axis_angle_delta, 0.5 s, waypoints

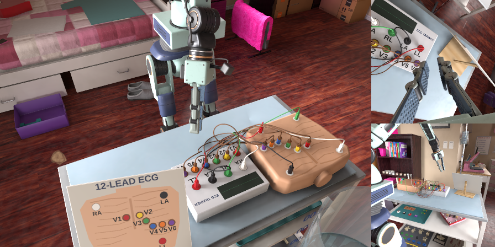R 631 -258 284, 38 -24 -89, 64 -63 44, 21. Base. Camera 1157 -542 860, -65 31 -69, 43 90 0

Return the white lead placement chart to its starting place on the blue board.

position: 3.3 -19.0 -0.4; rotation: -0.45 0.13 0.89 23.7
base: 0.0 0.0 0.0
